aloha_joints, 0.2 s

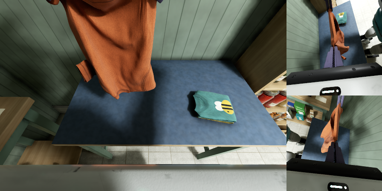R joints 128 39 -85 97 -53 76 -27, 425 -32 427, 22 57 -79, 97 -1 26, 3. L joints 128 58 -85 95 -49 88 -44, 427 179 430, 21 -58 -79, -97 0 -26, 3. Torso joints 322. Base. Head 0 54. Camera 143 0 480, 58 0 -81, 0 -100 0
[2.241, 1.009, -1.492, 1.658, -0.848, 1.541, -0.773, 0.03, 2.232, 0.686, -1.478, 1.700, -0.931, 1.320, -0.476, 0.03, 0.322, 0.000, 0.000, 0.000, -0.002, 0.950]

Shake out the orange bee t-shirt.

[2.241, 1.010, -1.492, 1.660, -0.849, 1.540, -0.773, 0.00, 2.232, 0.686, -1.478, 1.701, -0.932, 1.320, -0.477, 0.01, 0.322, 0.000, 0.000, 0.000, -0.001, 0.950]
